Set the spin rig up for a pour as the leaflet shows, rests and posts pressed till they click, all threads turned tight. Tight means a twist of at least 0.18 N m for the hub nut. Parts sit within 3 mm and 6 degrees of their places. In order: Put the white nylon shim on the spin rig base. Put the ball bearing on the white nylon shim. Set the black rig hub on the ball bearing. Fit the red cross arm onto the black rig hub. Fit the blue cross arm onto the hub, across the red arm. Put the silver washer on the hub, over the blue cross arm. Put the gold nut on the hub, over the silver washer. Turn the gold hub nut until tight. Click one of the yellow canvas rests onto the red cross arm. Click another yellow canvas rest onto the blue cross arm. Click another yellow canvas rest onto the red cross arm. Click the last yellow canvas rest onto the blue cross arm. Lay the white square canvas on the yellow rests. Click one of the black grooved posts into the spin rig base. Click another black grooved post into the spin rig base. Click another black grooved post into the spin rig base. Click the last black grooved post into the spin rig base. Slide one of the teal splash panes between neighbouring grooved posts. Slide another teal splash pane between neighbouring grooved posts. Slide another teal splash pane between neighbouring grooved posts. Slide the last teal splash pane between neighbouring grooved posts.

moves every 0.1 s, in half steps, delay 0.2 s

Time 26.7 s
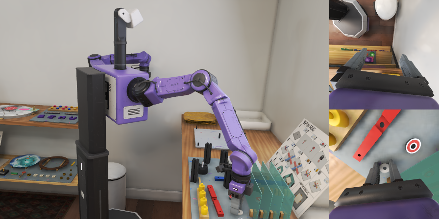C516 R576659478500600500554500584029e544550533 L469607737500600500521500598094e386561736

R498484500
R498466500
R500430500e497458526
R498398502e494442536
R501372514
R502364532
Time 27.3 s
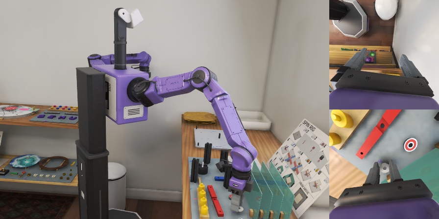C516 R576654478500600500554500584029e544547534 L469607737500600500521500598094e386561736

R505374564
R509394596
R513420624
R513442639
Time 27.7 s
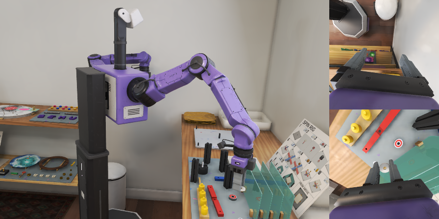C516 R577634483501600500554500584028e542535542 L469607737500600500521500598094e386561736

R514462649e482450615
R514478653
R514490655
R514496657
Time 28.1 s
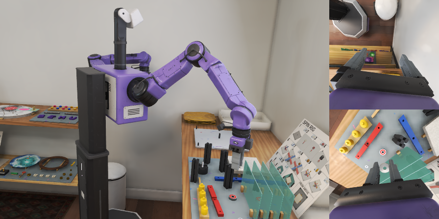C516 R579625506501600499554500584028e538523563 L469607737500600500521500598094e386561736

R514500657
R514500657502502500500e471488602
R514502657
R514502657
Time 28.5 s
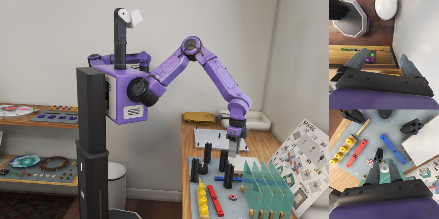C516 R580624526500600500554500584028e535520575 L469607737500600500521500598094e386561736

R514502659
R516502657500500502500
R514502657
R514502657e462514580
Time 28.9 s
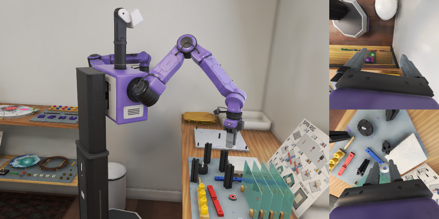C516 R583624553501600500555500583028e528519592 L469607737500600500521500598094e386561736

R514502659
R514502657e467508552
R514502657e473496525
R516502657e482490503
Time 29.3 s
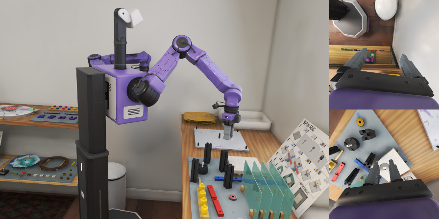C516 R585624573500600499555501583028e523520602 L469607737500600500521500598094e386561736

R516500657502500500500e490492497
R516500657e498500500
R516498657e502508508
R516500657e511516511
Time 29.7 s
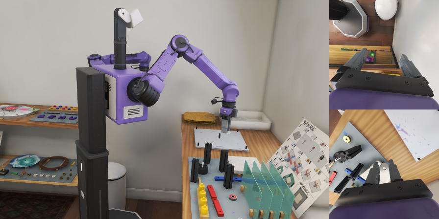C516 R586624597500600499555501583028e519520605 L469607737500600500521500598094e386561736

R516504655e519524515
R516508655e523534521
R516518653e529544526
R516528651502502500500e534558532
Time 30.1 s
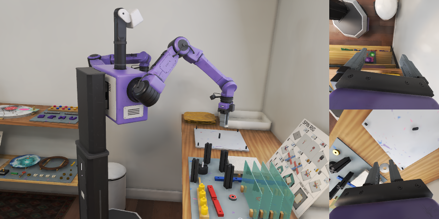C516 R589625620500600499555501583028e520522607 L469607737500600500521500598094e386561736

R514546645e540570532
R513562635e544584534
R512578608e540586532
R508586580e534584530
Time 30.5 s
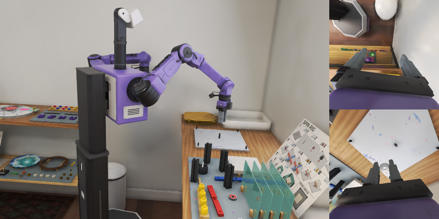C516 R591630646499600499556501583028e527533612 L469607737500600500521500598094e386561736

R504578546
R501562524
R500538508
R500520502
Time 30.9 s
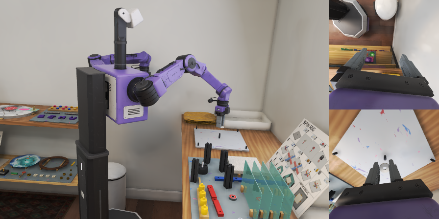C516 R592641655499600499556501583028e531542616 L469607737500600500521500598094e386561736

hold
hold
hold
hold
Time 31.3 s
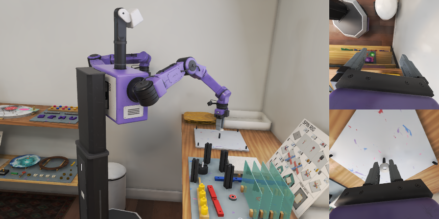C516 R592644656500600500556500583028e532546617 L469607737500600500521500598094e386561736

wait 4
R498510500
R496518498500498500500
R494528498
R496530498
R498528500
